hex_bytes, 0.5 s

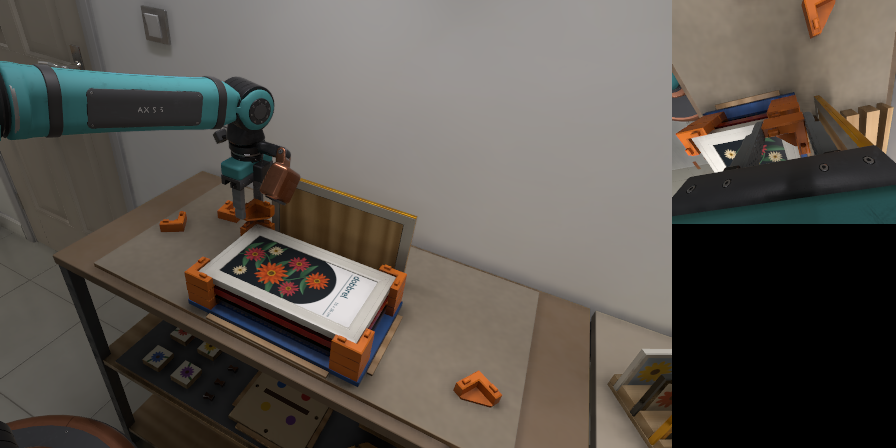R -146 504 765, 0 100 0, 46 0 89, 53. Camera 645, 4 57 82, 100 -8 0

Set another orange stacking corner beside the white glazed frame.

8027F583A8008008009C3
